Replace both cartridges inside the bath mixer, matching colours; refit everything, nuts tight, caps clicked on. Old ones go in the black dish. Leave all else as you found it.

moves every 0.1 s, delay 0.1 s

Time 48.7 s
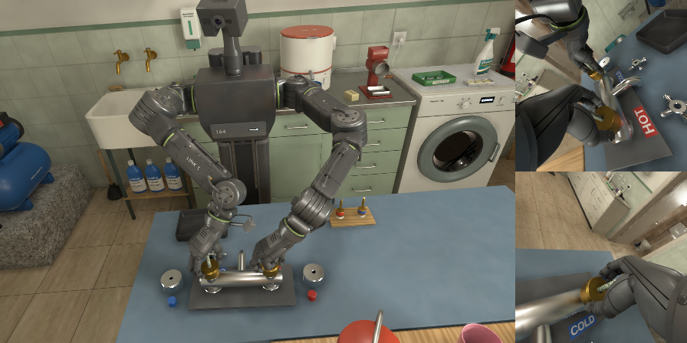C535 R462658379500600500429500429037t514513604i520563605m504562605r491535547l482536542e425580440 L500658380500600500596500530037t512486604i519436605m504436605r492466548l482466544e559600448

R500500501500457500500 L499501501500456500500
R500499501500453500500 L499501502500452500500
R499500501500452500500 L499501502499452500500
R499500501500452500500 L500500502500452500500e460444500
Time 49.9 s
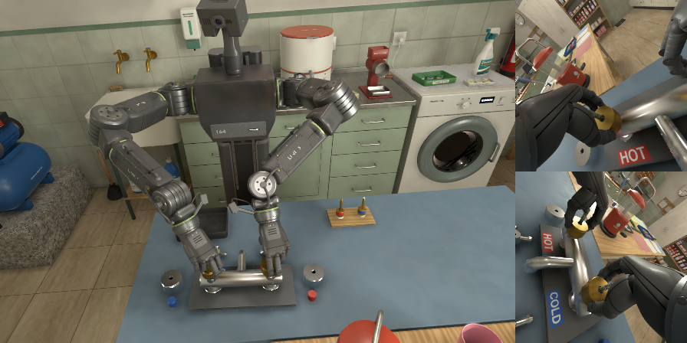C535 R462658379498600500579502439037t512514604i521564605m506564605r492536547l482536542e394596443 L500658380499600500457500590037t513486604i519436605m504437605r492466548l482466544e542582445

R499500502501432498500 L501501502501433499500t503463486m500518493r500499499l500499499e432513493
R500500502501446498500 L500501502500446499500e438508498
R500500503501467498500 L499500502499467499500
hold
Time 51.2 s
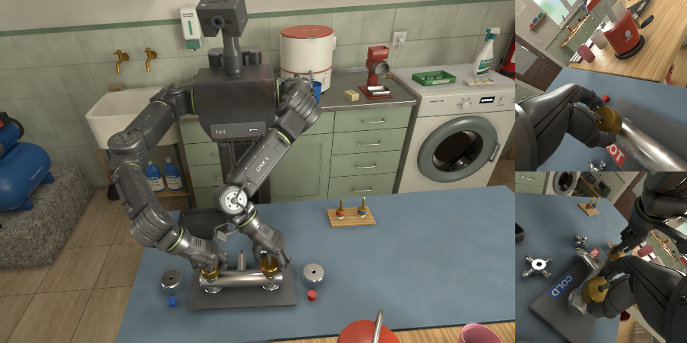C535 R462658379500600500600500509043t512512604i521567605m505567605r492536547l482536542e405606440 L500658380500600500407500538042t511489604i520434605m504435606r492465547l482465543e523584443

R500499502500548501500t500493500i500505500m500505500r500500501l500499501e462481512 L500499502500548500500t500506499i500494499m500494499r500500502l500500501e544489502
R500498502500562500500t500495500i499506500m500505500r500500503l501497503 L500499502500562500500t501504500i500495500m501495500r499499504l500501504e562496503
R502498503499566498500t500498500i499505500r500499504l500499503e480449510 L500499502500565500500t501501500i500498500m501498500r500501504e567505505
R502498503499562498500i499500500m500499500r500497504l500500504 L501498501500563501500t501498500m501500500r500501502l500501502e564512507
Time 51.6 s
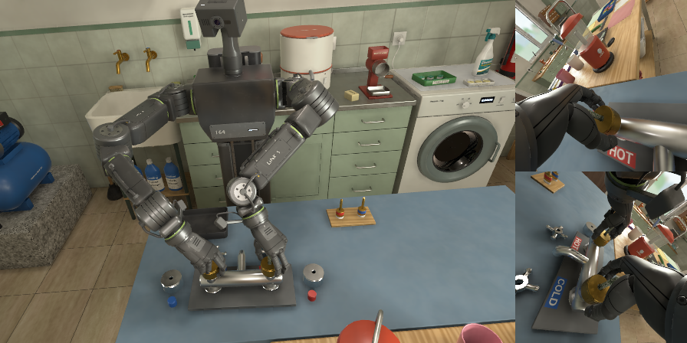C535 R461658379498600500587502451053t512507604i520573605m505572605r492536550l482533545e394597443 L500658380501600500445500583051t512494604i520429605m505430605r492465551l482466546e539581445

R502499503500558498500i500496500r500498505l500499504e513451502 L501499501500559501500r500500502l501501503
R500499502500557499500e518472498 L501499501500559501500r500500502
R500499501500561499500t501501500m500499500r500500502l501499502 L501499501500561500500
R500498500498564499500r500500501 L500499501500563500500r500500502l500500502
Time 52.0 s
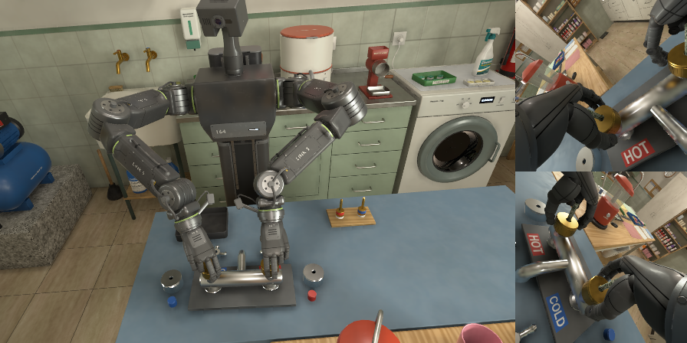C535 R462658380499600502538502407049t512508604i520570605m505570606r492534554l482532549e398584444 L500658380501600501510499599049t512492604i520430605m505430605r492466553l482467549e555584448

R500498499498563500500r500500501l500500501e538496490 L500499500499561501500
R500498499498561500500 L501499499499559502500r500500502
R500498500499560501500 L501499499499559502500e509544498
R500499501500562500500e553506491 L501499500500561502500
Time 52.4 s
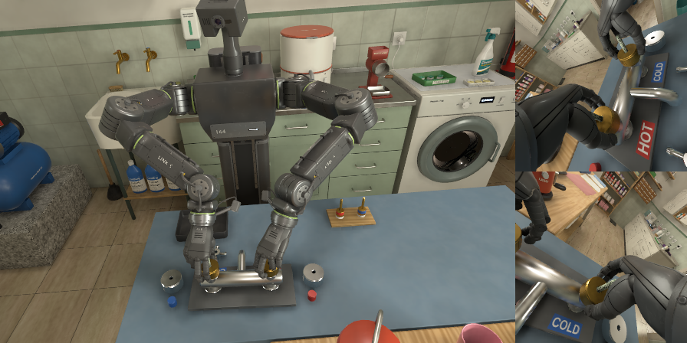C535 R462658379501600500469500405049t513509604i520570605m505570606r492534555l482532550e410583441 L500658380502600501571498570049t512491604i520430605m505430605r492466555l482467550e563593450

R500500502501565500500e562508493 L500499501500565502500
R499502503501568501500e576506499 L499499501500567501500
R501499503501554501500t500501500e568503503 L498499502499554502500
R502497503500533501500 L498499502499533502500
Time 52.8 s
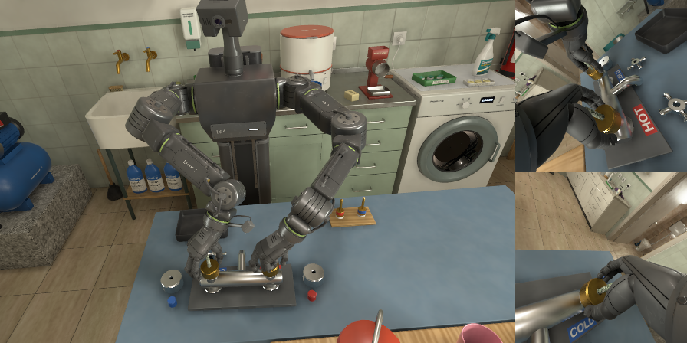C535 R461659379500600500418500443050t513508604i520570605m505570606r492534555l482532550e425584439 L500658379501600500599499513049t512491604i520430605m505430605r492466555l482467550e557603447

Rt500502500 L499499503
R500498503
L499499502500501499500
hold
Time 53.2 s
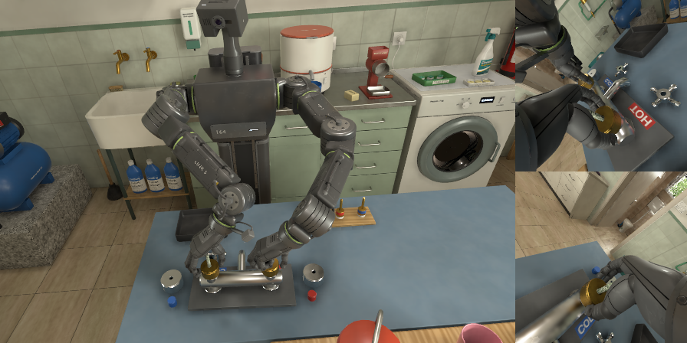C535 R462658379500600500408500460049t513509604i520570605m505570606r492534555l482532550e436583441 L500658380499600500600501493049t512491604i520430605m505430605r492466555l482467550e549606444

hold
hold
R500500502t500504500i500496500m500496500 Lt500496500i500504500m500504500
Rt500505500i500495500m500495500 L499500502t500494500i500505500m500505500
R500500502500500499500t500501500i500495500m500495500 Li500505500m500505500
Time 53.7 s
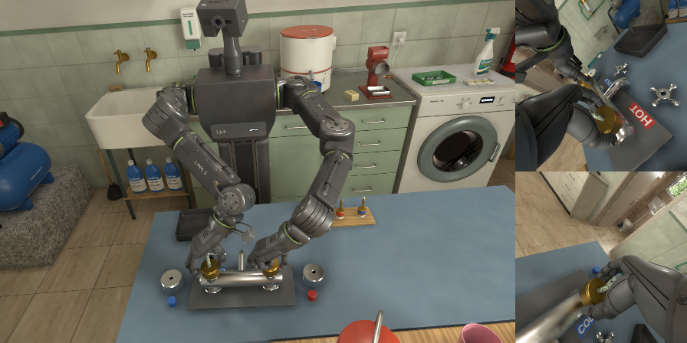C535 R462658379500600500408500460045t513510604i520568605m505568606r492534555l482532550e436584441 L500658380500600500600500493045t513490604i520432605m505432605r492466555l482467550e549606444

R499500501t500499500i500495500m500494500 Lt500495500i500505500m500505500
Ri500499500m500497500 Lt500497500i500501500m500501500
R499500501500496500500t500508500i500497500m500497499 L500500501500496499500t501489499i500504500m500504499r500500498l500500498
R500500501499478500500t501517498i499495499m500495498r500500498l501501498 L500500501500477499500t501481497i499507499m500507498
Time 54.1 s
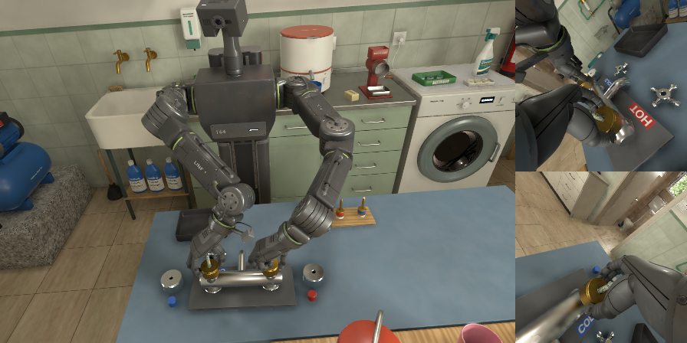C535 R462658379500600500408501460042t513510604i520564605m505564606r492534555l482532550e436584441 L500658380500600500600500493041t512488604i520435605m505435605r492466555l482467550e549606444

R500500501500456500500t501522496i499491498m500492497e461487500 L500500501500456499500t502480496i499509498m500508497r500500497l501500498e540485513
R499500502500439500500r500500497e437495499 L500499501499439500500t502479496i499511498m500510497l501499498
R499499501500432500500t501521495i499490498m500490497l500500498e428503500 L499499502499433501500t502480496r500500498e528453514
R499499501499435499500t500520496r500500498e431511503 L498499502499436502500r500500498l500500498
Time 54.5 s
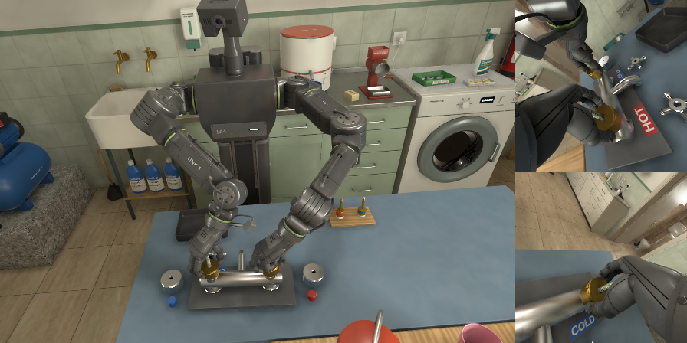C535 R462658379500600501437500422039t514513604i520564605m505564605r492534553l482533548e420581440 L500658379502600500591498541038t512486604i521435605m505436605r492466552l483467547e561598449

R499499501499440499500r500500498l500500498 L499499502499441502500r500500498l500500498e490446503
R499499501499443499500r500500498l501501498e451512508 L499500503500444502500e485467499
R499500502500439500500 L499500502500440501500t504480496r500500498l500500498e481486495
R499500502500436500500r500500498l500500498 L499499501499436500500
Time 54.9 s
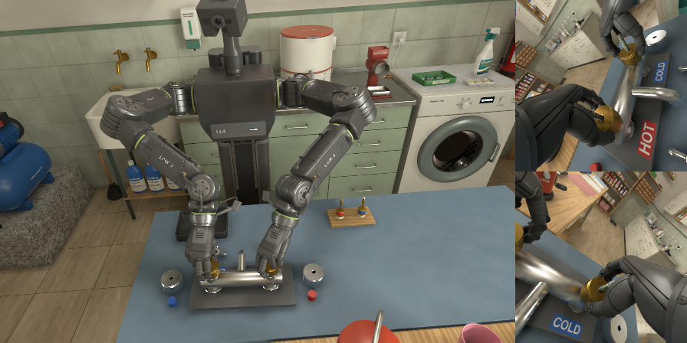C535 R462658379500600500502500400039t514513604i520564605m505564605r492534550l482534545e402583442 L500658380501600501545499589038t510486604i521435605m505435605r492466550l482466545e558584449

R499500502500438499500 L499499500498436500500t506480496r500500498l500499498
R499499501499442499500 L499499500498440499500
R499500500499443499500t500519496i499488498r500501499l500501499 L499499500499441499500
R499500500499440499500e498548496 L499499501499439499500r499499499l500499499e448505488
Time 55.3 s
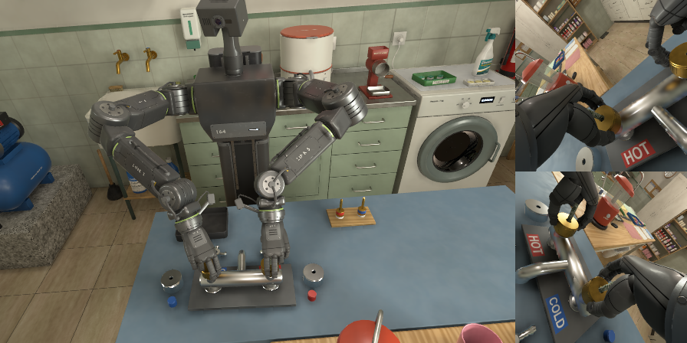C535 R462658379499600501560501420038t512514604i520564605m505565605r492534549l482534544e395588444 L500658380500600501484499599038t511486604i521436605m505436605r492466548l482466543e551584447

R499500501500436499500 L500500501500436499500e440506490
R499500501500432498500 L500500501500432499500e427503494
R499500501501442498500r499501499 L499499501500442499500e430501499
R500500502501462498500 L498499501499463499500
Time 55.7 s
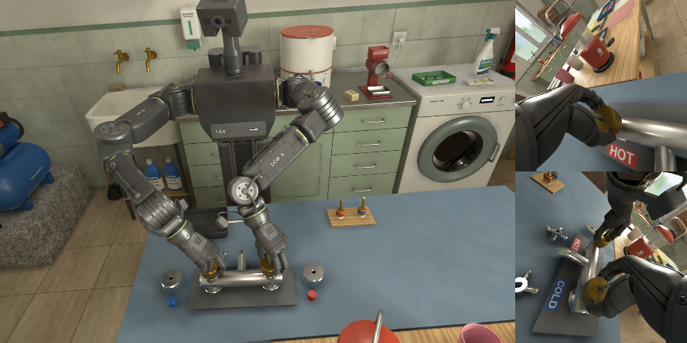C535 R462658379499600499599501487039t513514604i520565605m505565605r492534548l482535543e402604441 L500658380500600500418499557038t512487604i520436605m505437605r491465547l482465542e528584443

R500500502 L498499501499483500500
L499499501t506478495m500508498r500499500
hold
hold
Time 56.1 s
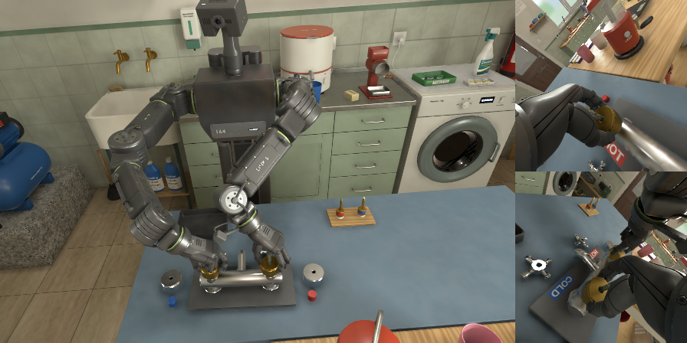C535 R462658379500600500599500511038t513514604i520564605m505565605r491535547l482535543e406606440 L500658380500600499407500537038t511487604i520436605m505436605r491465547l482465542e522584443

Lt507479496m500509498
hold
R499499501t500510499i500494499m500494499 Lt504489498i499505499m500505499
Rt501500500i500499500m500499500 L499499501t499500500i500499500m500500499
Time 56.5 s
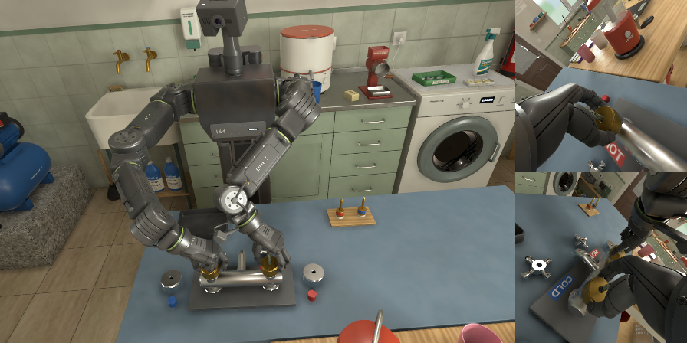C535 R462658379500600500599500511038t512514604i520564605m505565605r491535547l482535543e406606440 L500658380500600499407500537038t511487604i520436605m505436605r491464547l482465542e522584443

R499498501500512500500t500499500i500501500m500501500 L500499501501512500500t500501500m500499500
R500498500500534500500t500499500i500502500m500501500 L500498501501533499500t500501500i500498500m500498500e527490501
R500498501499553500500t500498500i500502500m500502500 L500499502501553499500t501501500i500498500m500498500e550491502
R500498502499563500500t500497500i499502500m500502500 L499498503501563500500t500501500i500497500m500497500e567503503
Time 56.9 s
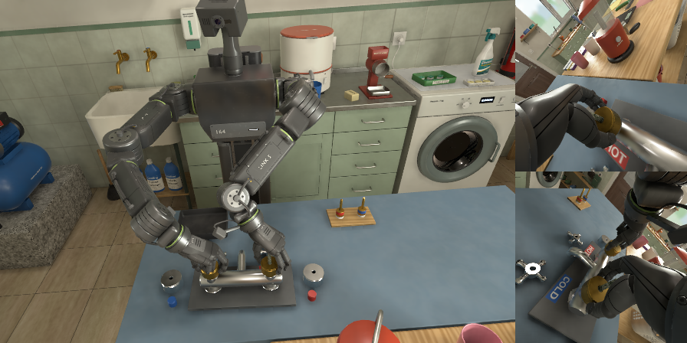C535 R462658379499600500600501490043t513512605i521568605m505567605r491535547l482535543e402605440 L500658379500600500416500554043t511490604i520434605m505434605r491464547l482465542e525582444

R501498503499563499500t500497500i499502500m500503500 L499498503500564501500t500503500i500497500m500497500e568511505
R502498502499560498500 L500498501500560501500t500502500r500500501l500500501
R501499502500557498500t500498500m500501500r500500501l500500501e513459501 L501499500499557501500m500498500l500501503
R501499502500558498500t500499500r500499503e516477498 L501499501500558500500t501499500i500499500m500499500r500502505l500501502
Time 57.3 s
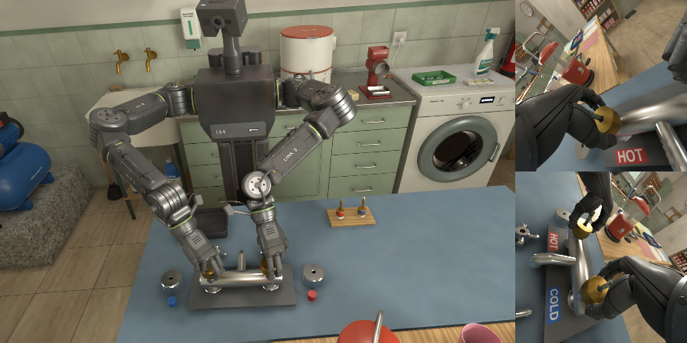C535 R462658379499600500569501428048t513509605i520570605m505570605r491535547l482535543e394591444 L500658380500600500472500596048t511492604i520431605m505431605r491464548l482465543e546583446

R500499501499562499500l500498504 L500500502500562500500r500501504l501502504
R500498500498563499500r500499506l500499503 L500499502500563500500t501499500l500501502
R500498500498562500500t500501500l501498503 L500499500500561501500r500500502l501502503
R500498500499560500500l501499502 L501498499499559501500e517535502
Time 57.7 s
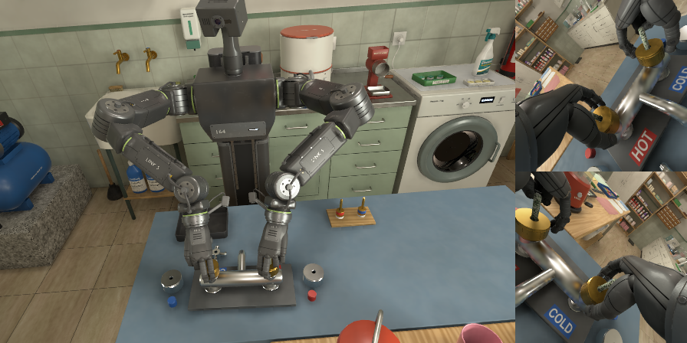C535 R462658379501600500499500400049t513508605i520570605m505570605r491534553l482533547e403584442 L499658380502600501548498588048t512491604i520431605m505431605r492466552l482467547e560587450

R500499501500561500500r500500502l501499502e551500490 L501499499500560501500r500500502l501501502
R500499502500563500500 L500499500500562502500r500500502l500500501
R500499503501566501500l500500501e567501495 L499499501501566502500
R500500503501566501500e579498501 L499499502500566502500l500499501
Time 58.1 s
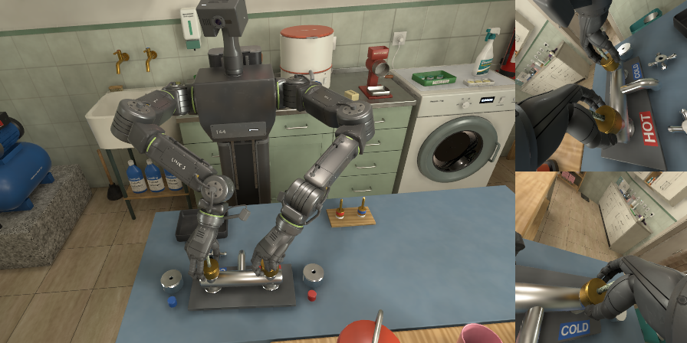C535 R462658379501600499442500419049t512509605i520570605m505570605r491534555l482532549e415584440 L500658379502600501589498546048t512491604i520431605m505431605r492466554l482468549e562597449

R501499503501550501500l500501501e567496505 L499499503500550502500r500500501
R502497502499529500500 L498499503500529502500
hold
hold
